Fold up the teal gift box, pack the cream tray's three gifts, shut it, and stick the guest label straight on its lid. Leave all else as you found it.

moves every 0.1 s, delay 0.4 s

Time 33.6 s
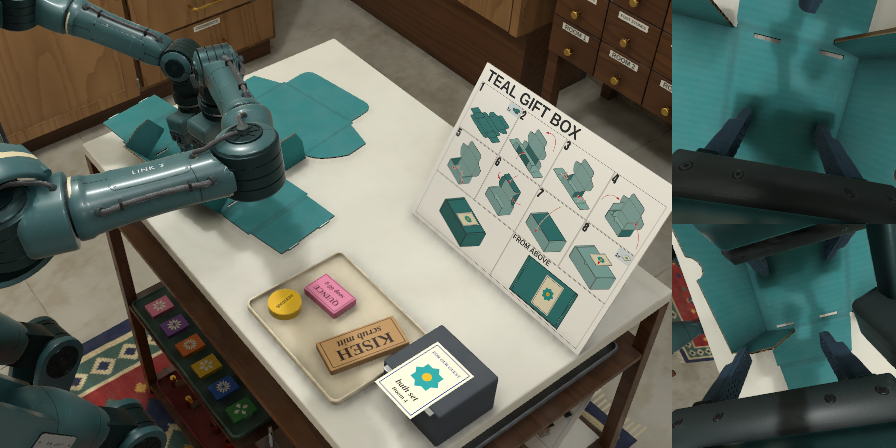C544 R449756546501600501571499570083e466690473 L438776566519596481429500429076e357702593

Re500499499 L496448497e493469506
L491448492e492470506
L481465481e488477507
L471485471
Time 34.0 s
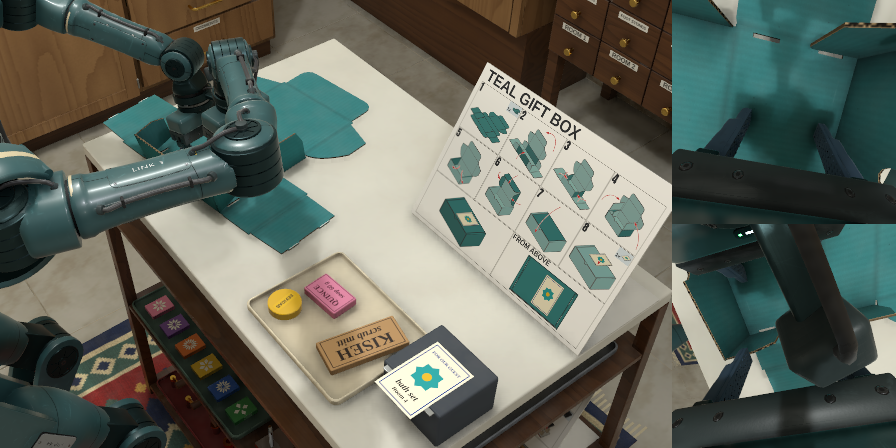C544 R453757550501600501571498570082e465691475 L437772565518597481429500429076e356698594

L472501472500500501500
L480510480
L490519490
L497525497500500500460
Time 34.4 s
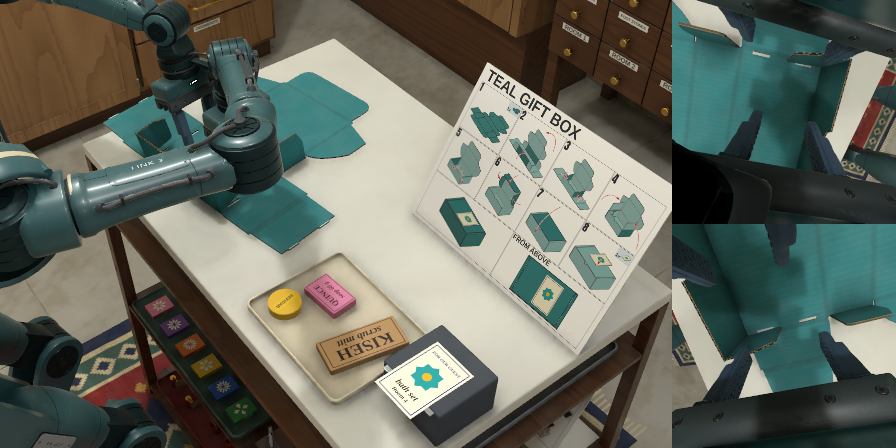C544 R453757550501600502571498570082e465690476 L431754559519596482430500429043e351688597

L501524501
L503519502
L503512502e502505499
L502507502e502502499
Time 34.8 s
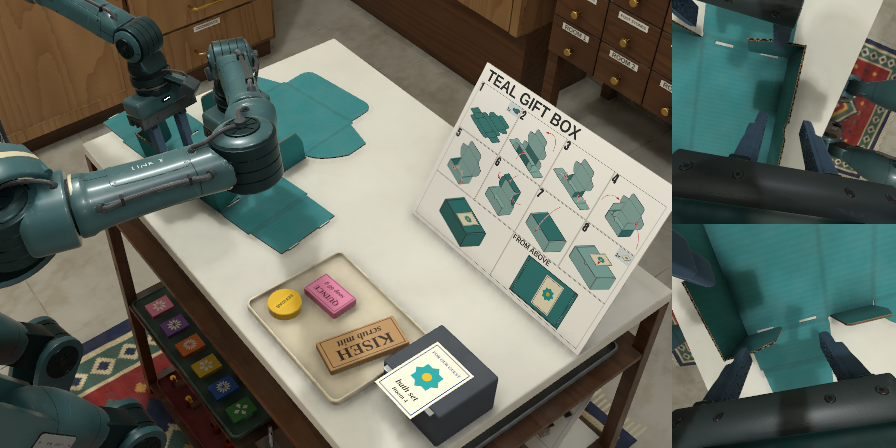C544 R453757550501600502571498570082e465690476 L424759552519597482430500429039e350691598

L502504503500500500500e501501500
Le501501499
hold
R502504500 L500505500
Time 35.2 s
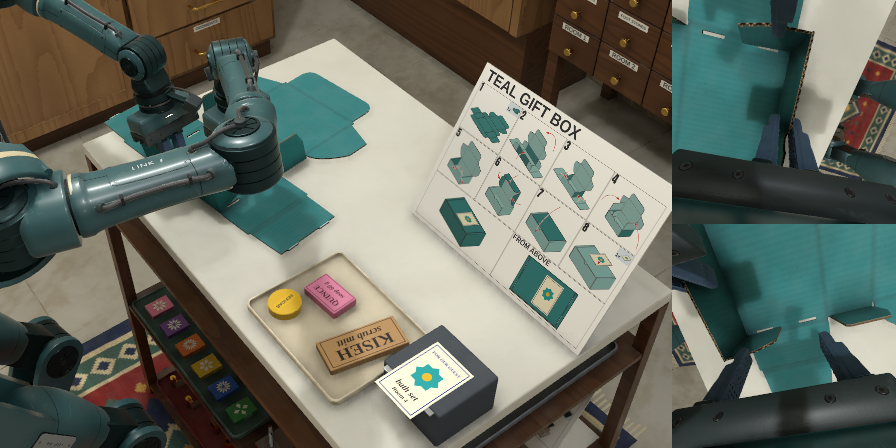C544 R453757550502600502571497570082e465690476 L425765553519597482429501429007e350693597

R512496510500500500500 L500506500
R524489523499500500500 L500508500
R534490534499500501500 L500509500
R537497537 L500511500
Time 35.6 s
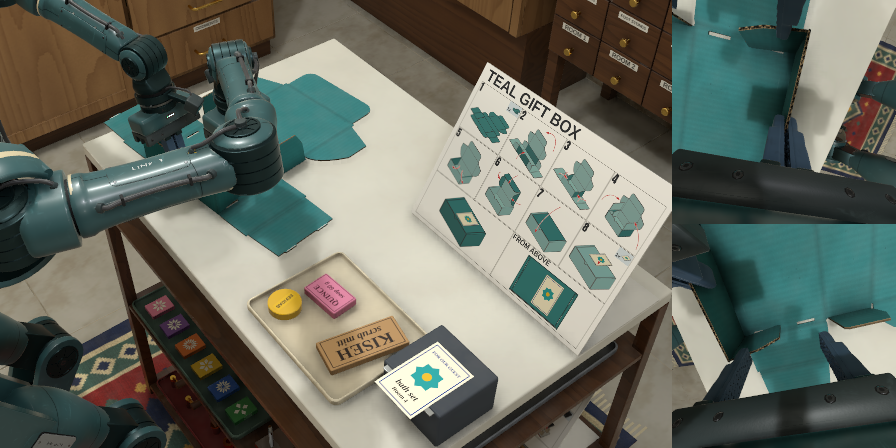C544 R453758550502600502571497570082e465690476 L425765553519596482429501429003e351693597

R533501532499500500500
R526502526499500500500
R516502515
hold
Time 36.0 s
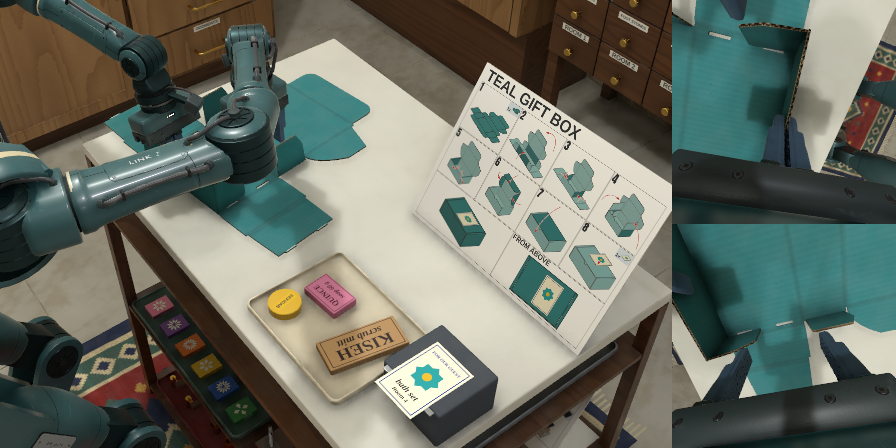C544 R463755560500600500571500570082e460692487 L425765553519596482429501429003e351693597

hold
hold
hold
R501501501
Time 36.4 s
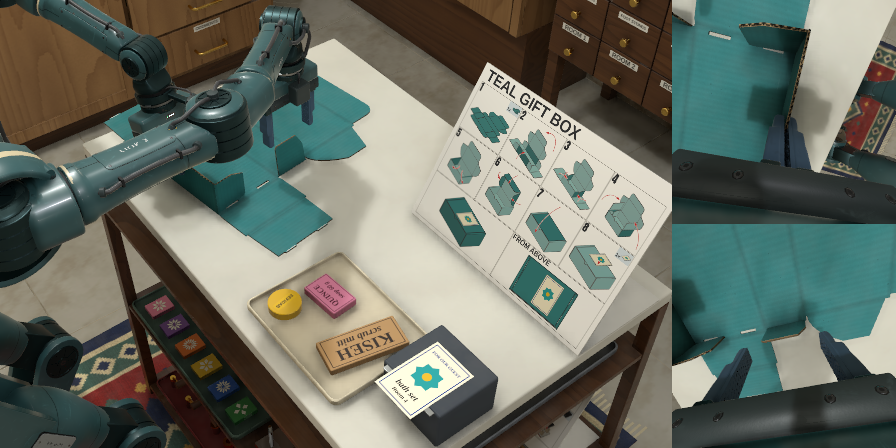C544 R472755568500600499571501570082e453694496 L425765553519596482429501429003e351693597

R501511501500500500497
R502531501
R502543501e495520505
R502535501e495516504
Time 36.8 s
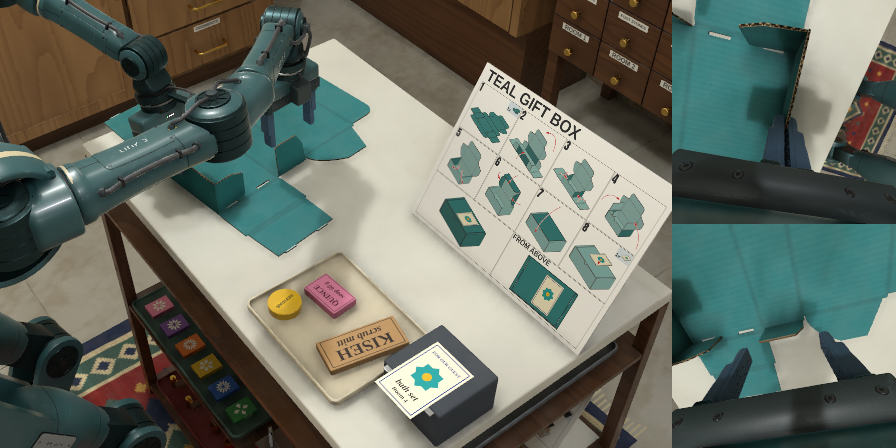C544 R472755568500600499571500570082e454694496 L425765553519596482429501429003e351693597

R499521500e498507500
R496510496e505503492
R494501493e510498487
R494493493500500501500e510494487
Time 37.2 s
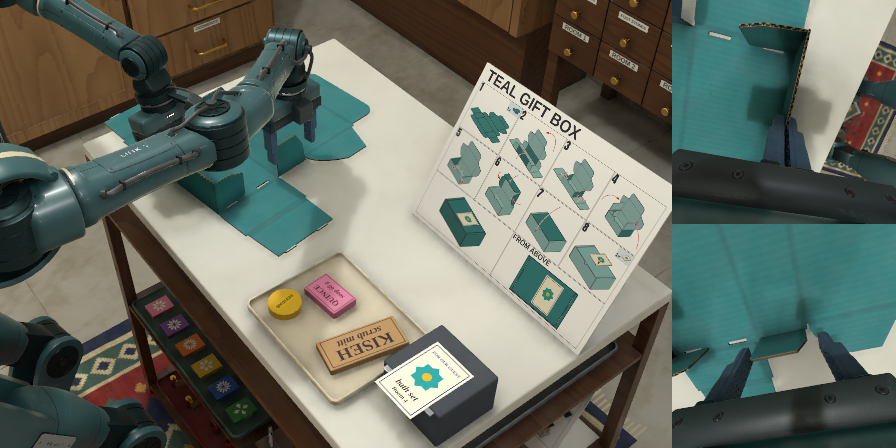C544 R472768569500600499571500570079e452701498 L425765553519596482429501429003e351693597

R495485494e509489490
R491483492e508488490
R489484490e509490488
R487487488498500502500e508489488
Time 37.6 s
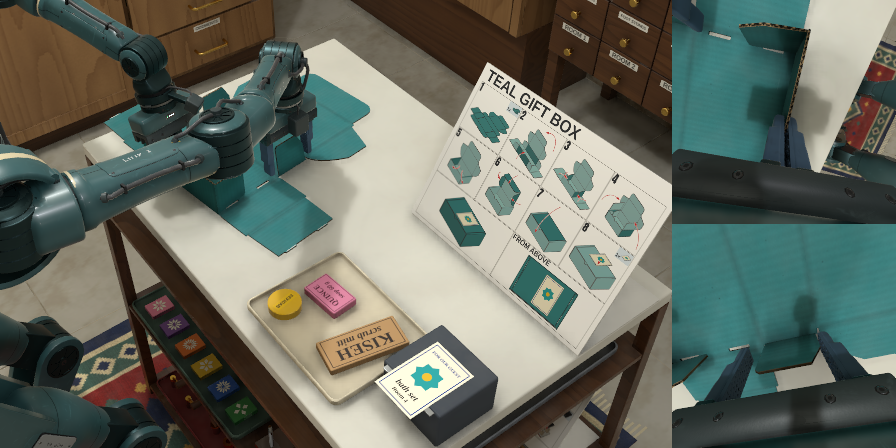C544 R470769566501600500571499570080e455700494 L425765553519596482429501429003e350694597

R485491486 L500511501
R484492484
R482496482497500503500
R482499482
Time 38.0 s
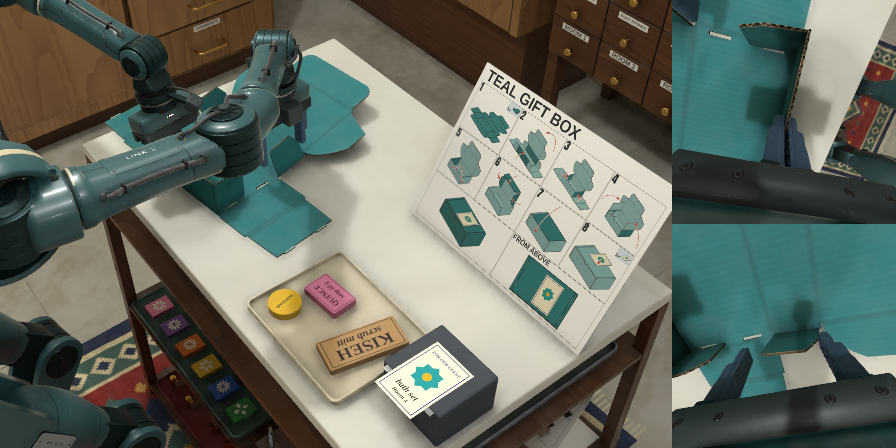C544 R467761563501600501571499570080e459695489 L425765553519596482429501430003e351693597

R482503483
R482507483497499503500
R484511484
R487514486498500501500
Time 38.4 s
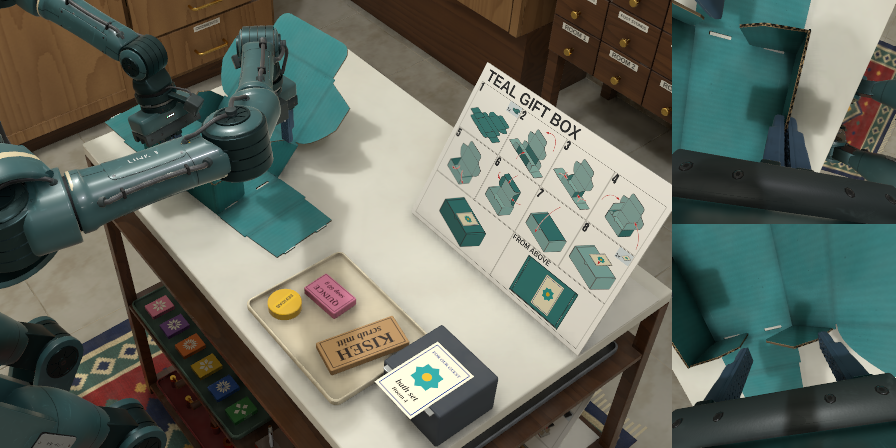C544 R461757557500600500572500570080e462692483 L425765553519596482429501430003e351693597

R491515490499500500500
R496513494
hold
hold
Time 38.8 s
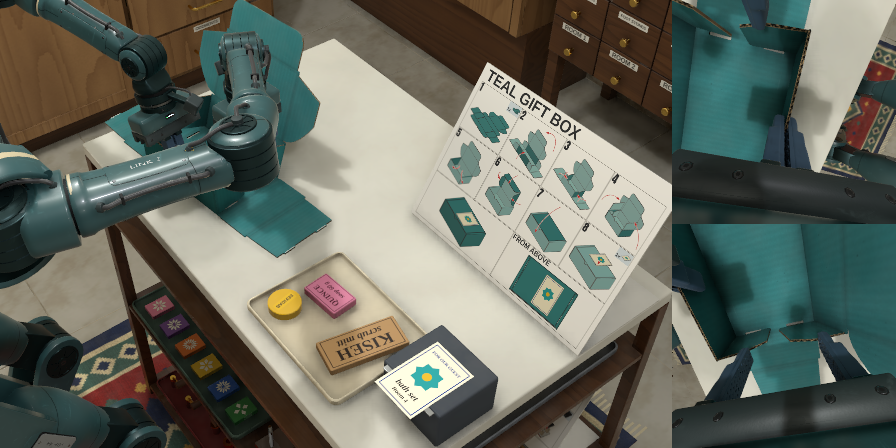C544 R455757551501600501571499570079e465692477 L425765553519596482429501430003e351693597

R499511498497500502493
R498513497
hold
R500511498498500502500
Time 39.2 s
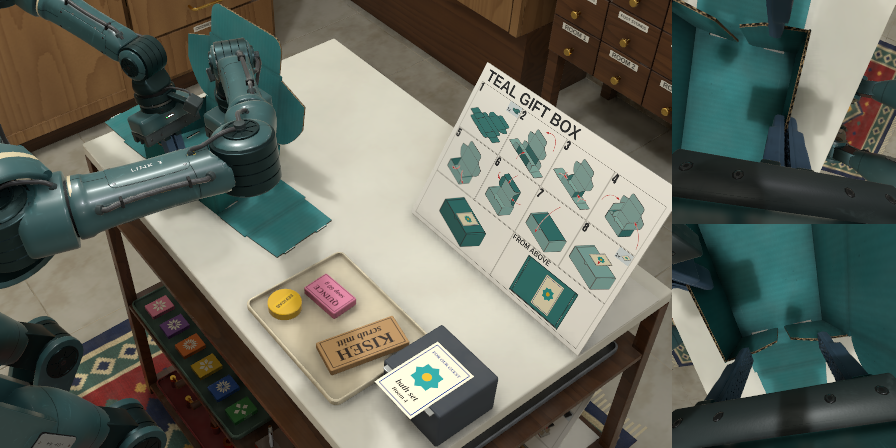C544 R453758550502600502571498570079e465692476 L425765553519596482429501430003e351693597

hold
hold
R500511499 L500509501500499501521
R501511500 L500507501
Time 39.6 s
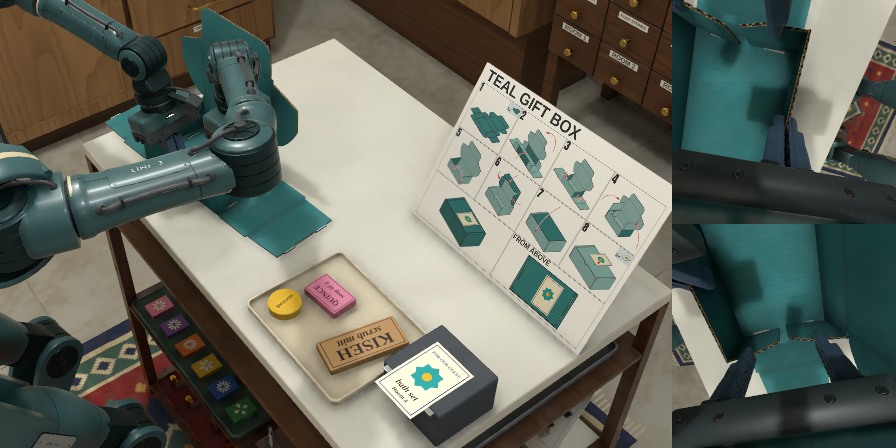C544 R453758550501600501571498570071e465692476 L425765553519596482429501430003e351693597

L502502500
hold
R500512499 L501500501
R500513499 L500497501
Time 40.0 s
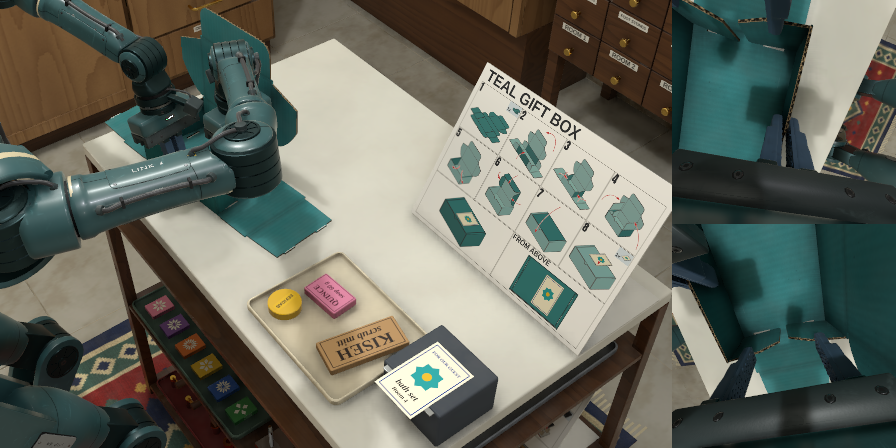C544 R453758550500600501571499570071e465692476 L425767553519597482429500429016e351694597

L499475503500499501500
L497454507500496501500e490473504
L487458523499485503500e478473509
R500513499 L476477540499473505500e467481513
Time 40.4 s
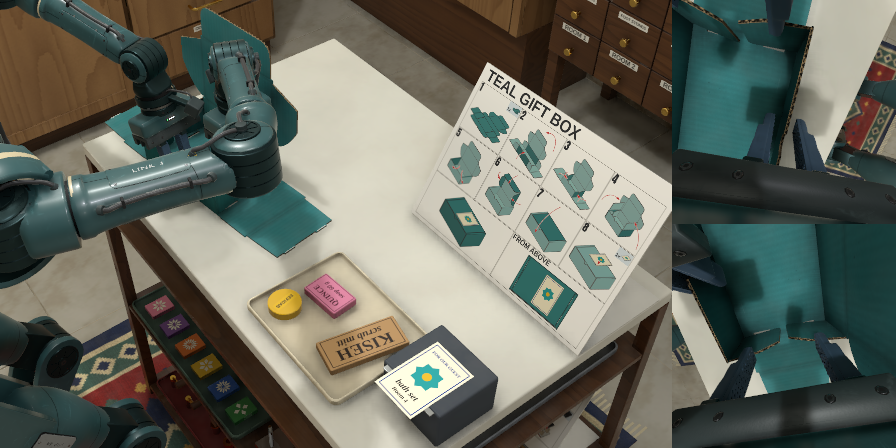C544 R453758550501600501571499570071e465692476 L425766553519597482429500429024e351694597

L470492551499467507500e461489514
Re499502502 L468500554500466507476e461493512
L467504555500466507500e462497510
L467504555500467507500e463499508
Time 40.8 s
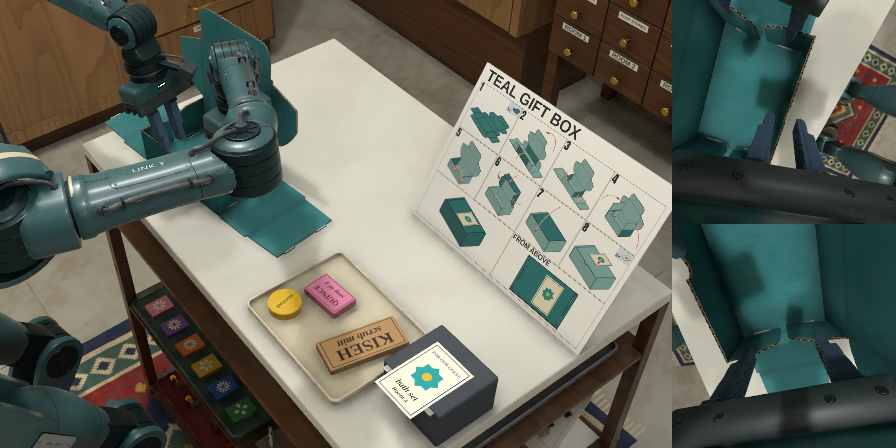C544 R453758550501600501571499570071e465692476 L419751562519597486446498416024e342684601

L467505555500467507500e465501506
L467505555500466507500e468500504
L467505555500466507500e473499502
L470508552500467507500e480501501
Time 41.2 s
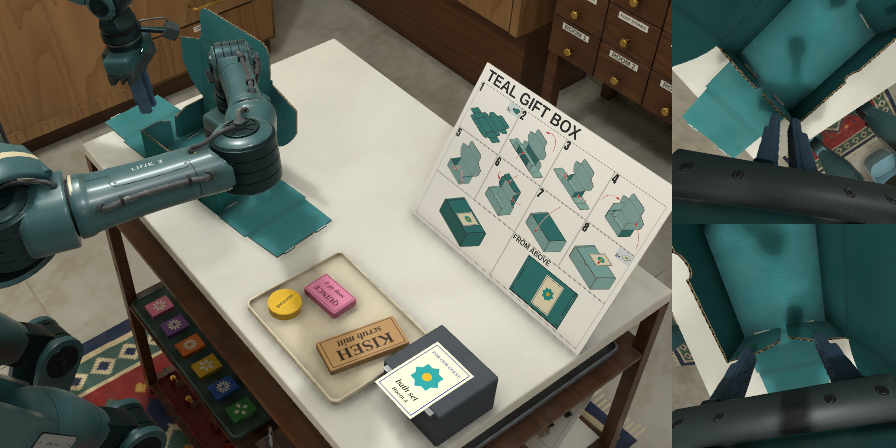C544 R453758550501600501571499570071e465691476 L405751585514599494493495400002e326682605

L479524545500467507500e493508501
L490541533500469506500e508516502
L499546520500478505500e514517501
L504538509501488502500
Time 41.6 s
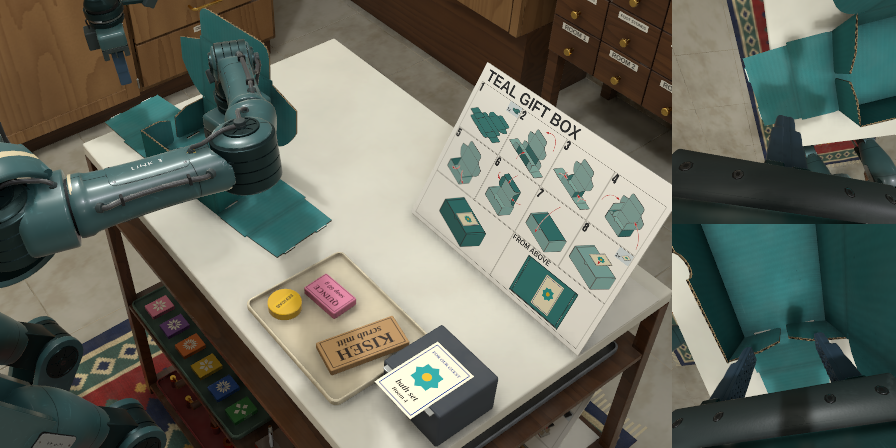C544 R453758550501600501571499570071e465691476 L391753607506600499542496409000e314683606

L504522503
L503507501
hold
hold
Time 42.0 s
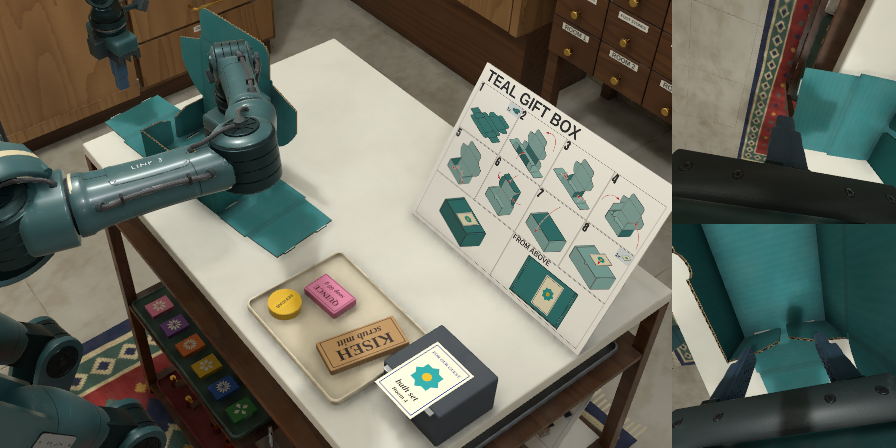C544 R453758550501600501571499570071e465691476 L388769617500600500570500428000e318689607

hold
hold
L502502501
hold
L502502501
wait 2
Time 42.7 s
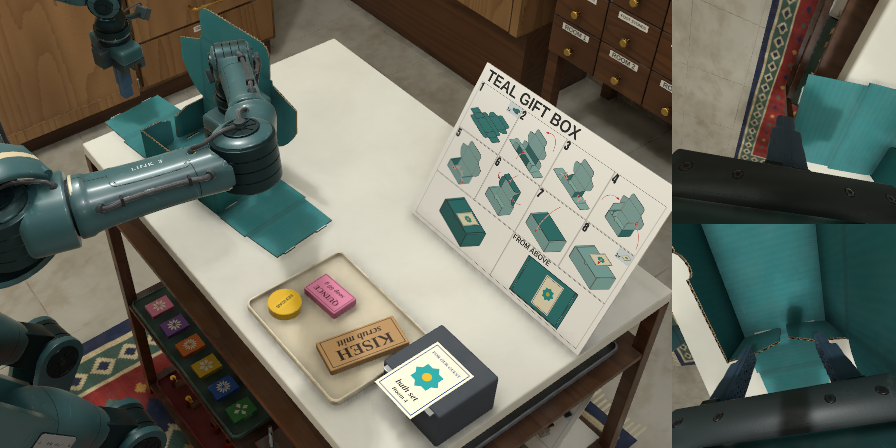C544 R453758550501600501571499570071e465691476 L389771617500600501570500428000e319690607

L501510500
L501518499499500501500
L500518499
L501511500
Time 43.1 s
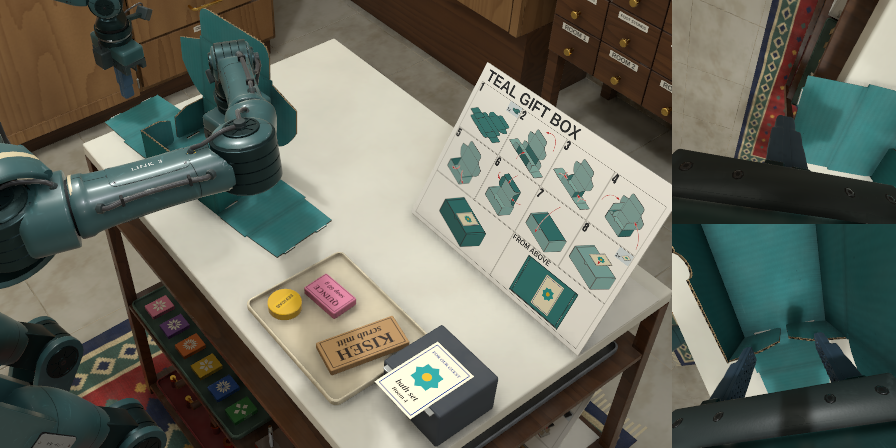C544 R453758550501600501571499570071e465691476 L389771617500600501570500428000e319690607

L503505499
L506502497
L506501496
L505500496
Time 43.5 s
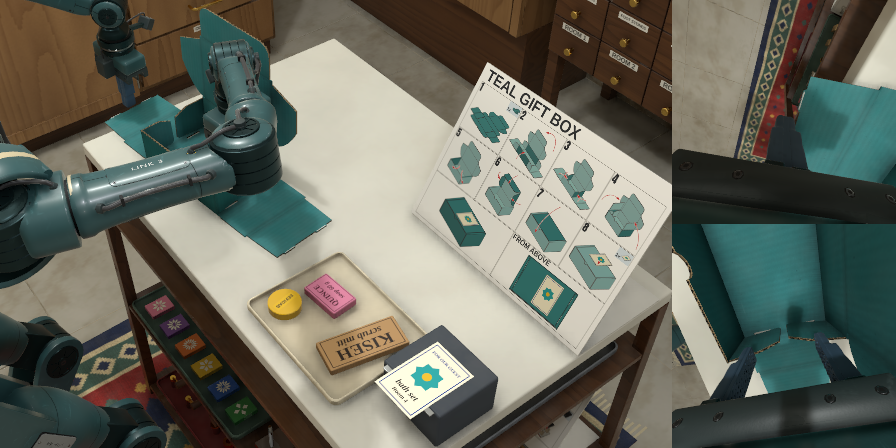C544 R453758550501600501571499570071e465691476 L389777616500600500570500428000e321693607

R500513499 L505495496
L505489495
L507484494498500498500
L508483493496501496500e494491500
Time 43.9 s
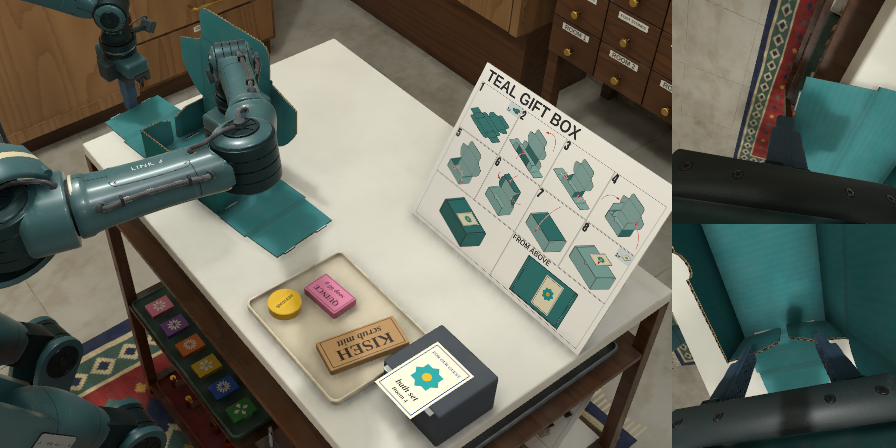C544 R453758550501600501571499570071e465691476 L390777616499600500570501429000e322693607

L509483492493501493500
L511483491491500492500
L512485489491500492500
L513487488492500492500
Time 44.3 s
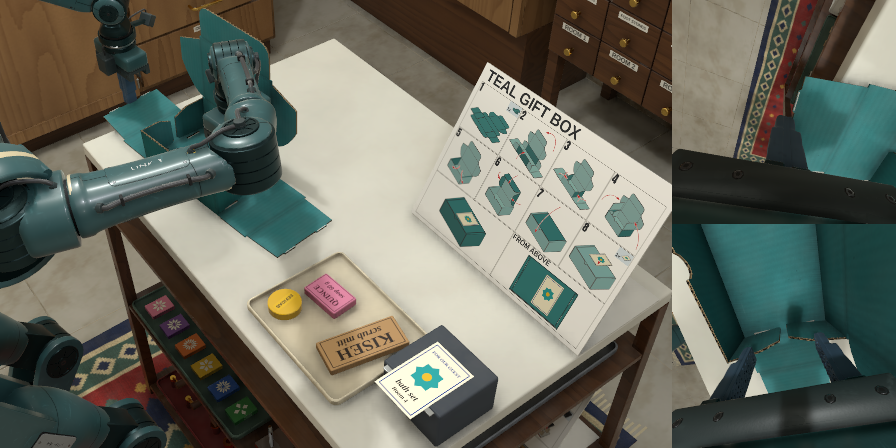C544 R452758550501600501571499570071e465691476 L391771615501600499570499428000e321691607

L513491488494500494500
L513494488
L514500487500500500500
L514505486502500502500
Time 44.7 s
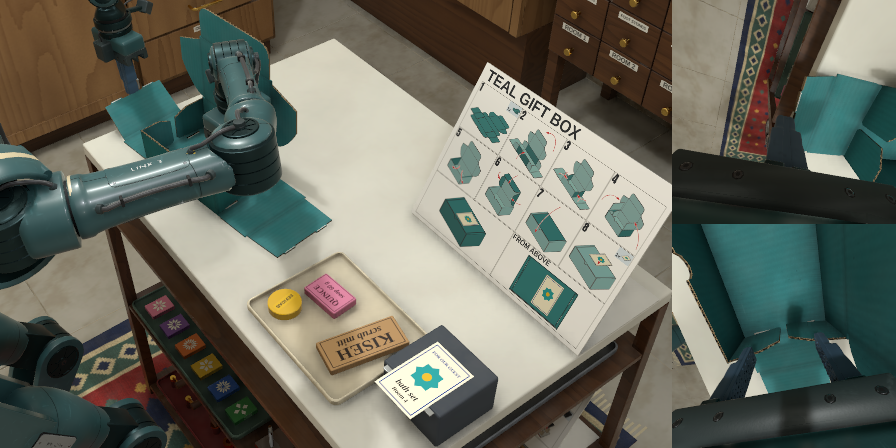C544 R452758550501600501571499570071e465691476 L394764611511599488569484429000e317690607

L514511486505500505500
L514511487508500506514
L513498490513499502500e519486496
L512483492517499497528
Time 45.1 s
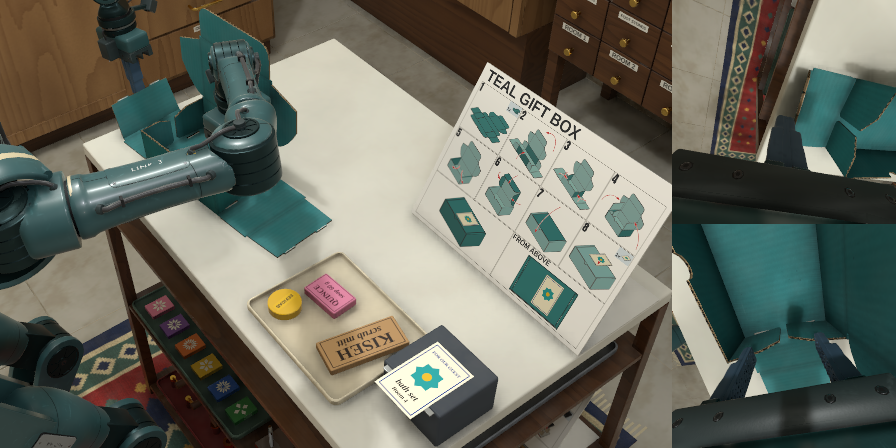C544 R452758550500600501571499570071e465691476 L399763606512598487569483430000e320690607

L514477490516499490500
L517480488511499484524
L517487488506499481500
L516493489503499480520
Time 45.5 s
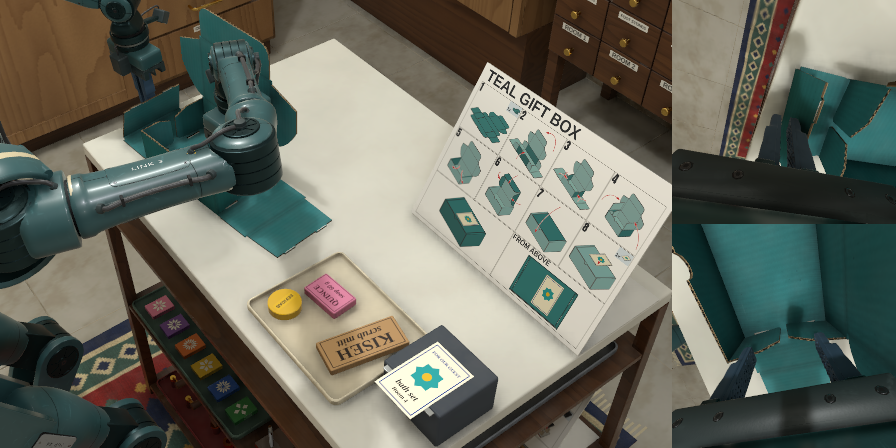C544 R452758550500600501571499570071e465691476 L404762602509599505570497428018e328685605

L513499492501498480500
L511503494500497480519
L508506497499497480500
L505508500498497482515
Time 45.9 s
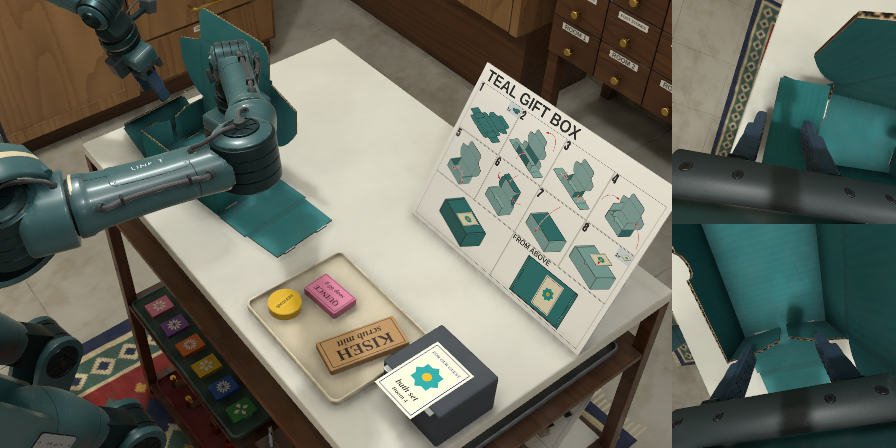C544 R452758550500600501571499570071e465691476 L410755597534592518569488429051e322683606

L502509502496498485500e481515501
L502508501493499489489e486510500
L506506496493500493500e495510500
L512504490495500496482
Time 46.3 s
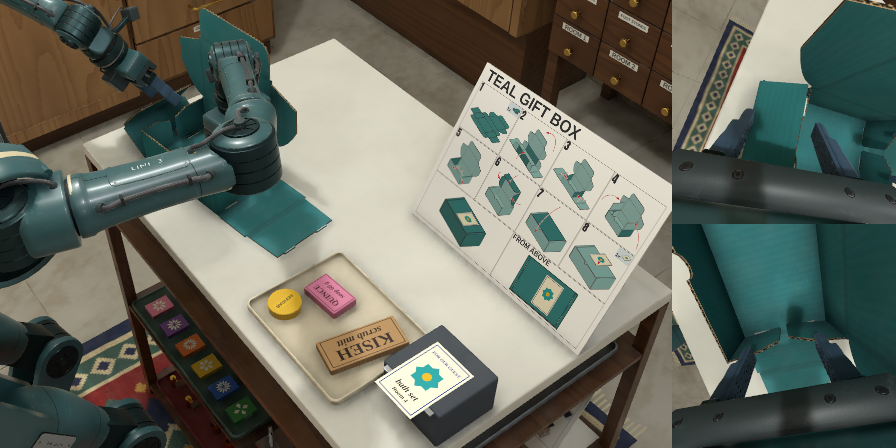C544 R452758550500600501571499570071e465691476 L413757595558579519566468432079e314690607

L515502486
L515502486500500500487
L515502487501500502500
L515504486503501505495
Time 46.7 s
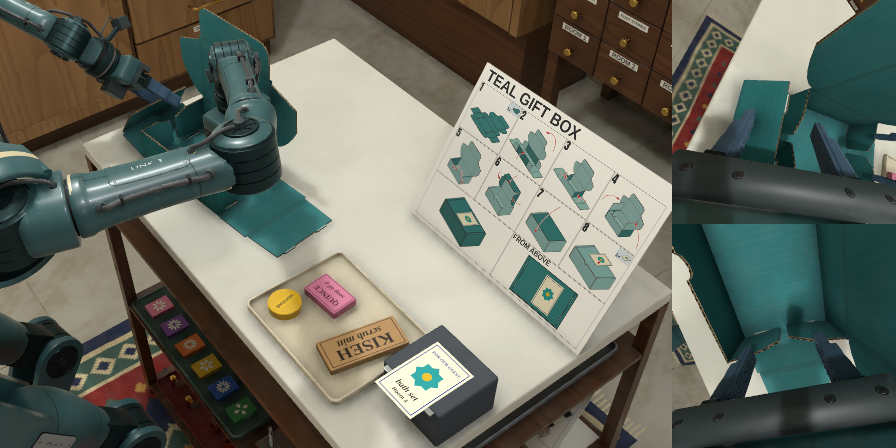C544 R452758550500600501571499570071e465691476 L415759593567573514562455436059e311694607

L511504491510501510500
L507506496515500515496e541487493
L505510500515500515500e538489492
L503514504512500512494e530495492
